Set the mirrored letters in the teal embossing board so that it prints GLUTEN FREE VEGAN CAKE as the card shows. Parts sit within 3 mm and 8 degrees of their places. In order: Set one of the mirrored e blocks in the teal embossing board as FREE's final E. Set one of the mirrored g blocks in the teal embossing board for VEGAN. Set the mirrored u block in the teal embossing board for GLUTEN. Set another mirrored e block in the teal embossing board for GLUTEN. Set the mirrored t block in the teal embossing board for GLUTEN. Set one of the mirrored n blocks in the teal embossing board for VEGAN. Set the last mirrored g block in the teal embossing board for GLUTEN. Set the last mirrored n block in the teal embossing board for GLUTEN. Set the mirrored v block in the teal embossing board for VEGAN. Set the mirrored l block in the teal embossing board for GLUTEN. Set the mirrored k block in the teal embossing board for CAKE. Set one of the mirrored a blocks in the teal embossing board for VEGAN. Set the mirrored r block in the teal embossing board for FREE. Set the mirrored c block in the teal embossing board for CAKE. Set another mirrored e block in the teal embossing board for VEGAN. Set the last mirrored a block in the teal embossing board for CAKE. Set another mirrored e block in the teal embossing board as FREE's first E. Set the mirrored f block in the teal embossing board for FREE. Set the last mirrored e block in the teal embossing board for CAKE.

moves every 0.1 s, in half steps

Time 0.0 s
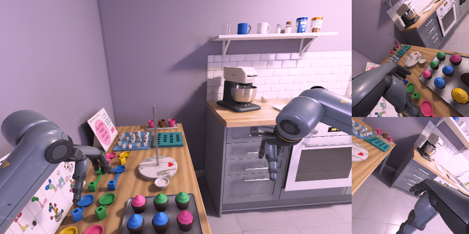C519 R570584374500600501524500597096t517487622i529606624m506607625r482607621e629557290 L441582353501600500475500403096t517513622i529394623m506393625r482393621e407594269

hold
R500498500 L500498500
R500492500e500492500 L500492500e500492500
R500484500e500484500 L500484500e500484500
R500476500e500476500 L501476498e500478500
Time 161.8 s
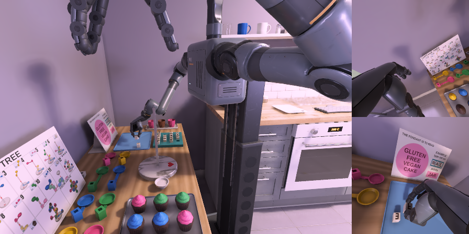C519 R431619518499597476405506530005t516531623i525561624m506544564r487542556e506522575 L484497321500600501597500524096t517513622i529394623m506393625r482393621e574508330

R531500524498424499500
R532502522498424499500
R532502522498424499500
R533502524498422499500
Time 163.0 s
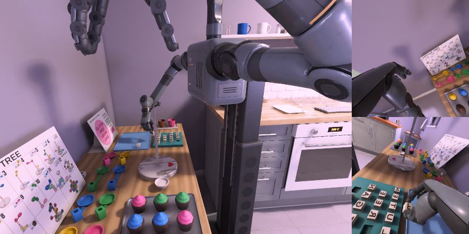C519 R453619532524597503482508402006t517531624i525561624m506545563r486543556e501511576 L484497321500600501597500524096t517513622i529394623m506393625r482393621e574509330

R536500519499424497500
R536500519499424497500
R537502521501424498500
R537500520500424500500
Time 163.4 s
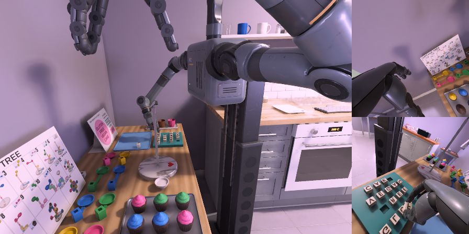C519 R461620537519597516537508407006t517531624i525561624m506545563r486543556e497513574 L484497321500600501597500524096t517513622i529394623m506393625r482393621e574509330

R539500520500424500500
R539500520500424500500
R539500520501424498500
R537500521503426499500
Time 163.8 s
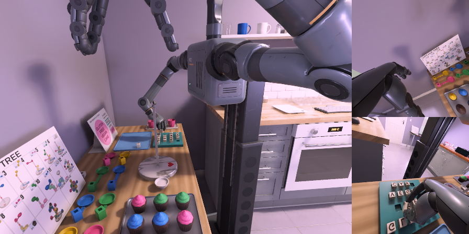C519 R469620541508597524581508441006t517531624i525561624m506545563r486543556e495512574 L484497321500600501597500524096t517513622i529394623m506393625r482393621e574509330

R531502519502436501500
R526506515500450500500
R519512508501468498500
R509518504501482498500
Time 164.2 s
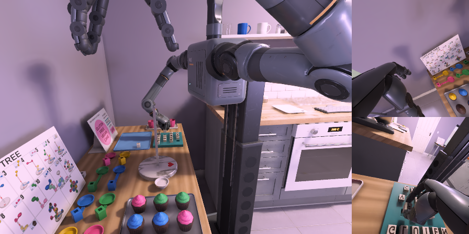C519 R474621544500597526595508470006t517531624i525561624m506545563r486543556e494512573 L484497320500600501597500524096t517513622i529394623m506393625r482393621e574509330

R502526501500492500500
R499528502
R500518500
hold
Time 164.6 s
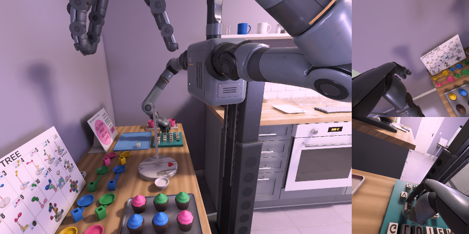C519 R474626544499597526596508472006t517531624i525561624m506545563r486543556e494516573 L484497321500600501597500524096t517513622i529394623m506393625r482393621e574509330

hold
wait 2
R500500500500498500500
R499504497500494500500
R497508497500488500500
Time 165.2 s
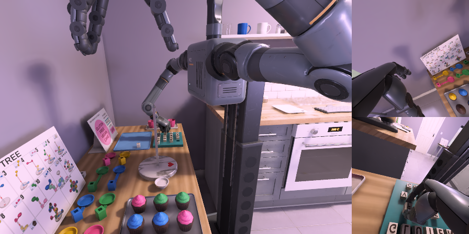C519 R474626544499597526596508474006t517531624i525561624m506545563r486543556e494516573 L484497321500600501597500524096t517513622i529394623m506393625r482393621e574509330

R499510497
R500510500
R500510500
R500508500
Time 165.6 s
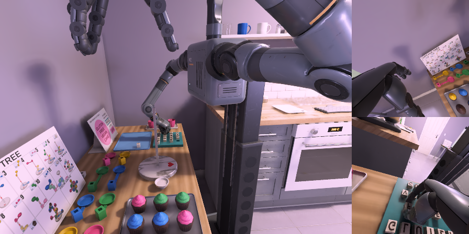C519 R473628544498597526597508478006t517531624i525561624m506545563r486543556e493518572 L484497320500600501597500524096t517513622i529394623m506393625r482393621e574509330

R500504500
R500502500
hold
hold
Rt501509498i499493498
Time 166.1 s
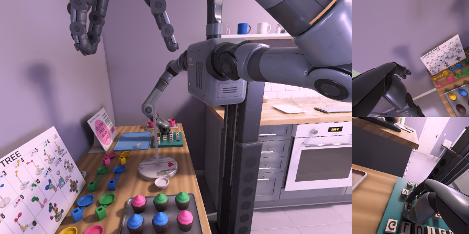C519 R473629544498597526597508478006t517531624i525561624m506545563r486543556e493519572 L484497320500600501597500524096t517513622i529394623m506393625r482393621e574509330

R500502500t501503499i500497499
Rt500499500i500501500
R500502500t500498500i500501500
Rt500498500i500502500
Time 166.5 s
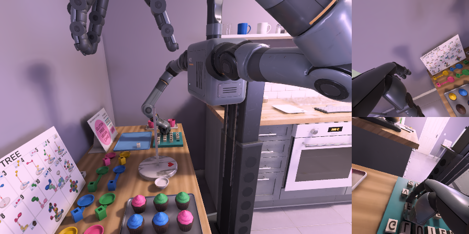C519 R473629544498597526597508478008t517529624i525563625m506545563r486543556e493519572 L484497321500600501597500524096t517513622i529394623m506393625r482393621e574509330

R500498500t500498500i500502500
R500496500t500494500i500505500m500500502r500499502
R500492500m500499506r500499505
R500486500t500496500m500498507r500497507
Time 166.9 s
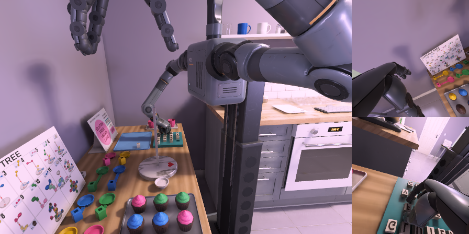C519 R473628544498597526597508478016t517524624i525568625m506544567r487542560e493519572 L484497321500600501597500524096t517513622i529394623m506393625r482393621e574509330

R500478500i500502500m500499507r500498507
R498472499m500500505r500499505
R491470494498498499500m500501504r500500503
R477478482496498500500
